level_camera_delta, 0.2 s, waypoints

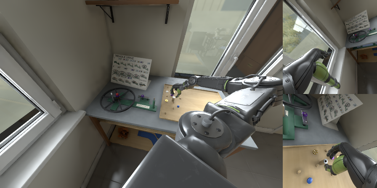R 280 537 582, 2 100 1, -54 0 84, 27, tips 15 26 124, 24 67 125, 6 68 125, -10 40 66, -21 39 60. L -319 117 -161, -10 97 24, 35 26 -90, 96, tips 15 12 123, 21 -106 124, 4 -106 125, -13 -107 122, -28 -104 102. Base. Head -48 42. Camera 617, 0 67 74, 100 0 0

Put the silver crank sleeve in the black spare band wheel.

R499500500500500500501t500500500i500499500m500500500r500500500l500500500 L500500500 B500500500
